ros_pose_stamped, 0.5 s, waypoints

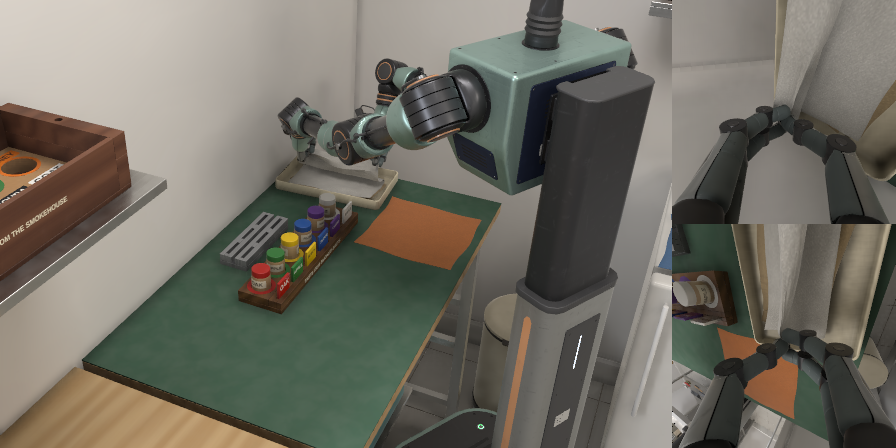R 587 -50 93, -24 37 -90, 48 -76 -44, 0, tips 0 -4 142, 12 6 145, -12 4 145. L 759 56 83, 49 -46 -74, -43 61 -67, 0, tips 0 6 143, 12 -1 145, -12 -5 145. Base. Camera -898 1148 1106, 68 -49 -54, -58 -82 2
right_pose: {position: {x: 0.5873, y: -0.0504, z: 0.0930}, orientation: {x: -0.936, y: -0.272, z: 0.064, w: 0.215}}
right_gripper: {position: 0.0000}
right_thumb: {thumb_x: 0.0000, thumb_y: -0.0038, thumb_z: 0.1424}
right_index: {index_x: 0.0115, index_y: 0.0058, index_z: 0.1453}
right_middle: {middle_x: -0.0115, middle_y: 0.0038, middle_z: 0.1446}
left_pose: {position: {x: 0.7586, y: 0.0562, z: 0.0830}, orientation: {x: -0.306, y: 0.881, z: -0.321, w: 0.165}}
left_gripper: {position: 0.0000}
left_thumb: {thumb_x: 0.0000, thumb_y: 0.0057, thumb_z: 0.1428}
left_index: {index_x: 0.0115, index_y: -0.0014, index_z: 0.1447}
left_middle: {middle_x: -0.0115, middle_y: -0.0052, middle_z: 0.1454}
base: {forward: 0.0000, left: 0.0000, turn_left: 0.000}

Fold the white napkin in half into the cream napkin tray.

right_pose: {position: {x: 0.6001, y: -0.0688, z: 0.1123}, orientation: {x: -0.936, y: -0.272, z: 0.064, w: 0.215}}
right_thumb: {thumb_x: 0.0000, thumb_y: 0.0119, thumb_z: 0.1334}
right_index: {index_x: 0.0115, index_y: -0.0090, index_z: 0.1381}
right_middle: {middle_x: -0.0115, middle_y: -0.0086, middle_z: 0.1385}
left_pose: {position: {x: 0.7679, y: 0.0397, z: 0.0960}, orientation: {x: -0.316, y: 0.866, z: -0.342, w: 0.183}}
left_thumb: {thumb_x: 0.0000, thumb_y: -0.0075, thumb_z: 0.1351}
left_index: {index_x: 0.0115, index_y: 0.0095, index_z: 0.1383}
left_middle: {middle_x: -0.0115, middle_y: 0.0088, middle_z: 0.1382}
base: {forward: -0.0002, left: 0.0002, turn_left: 0.000}
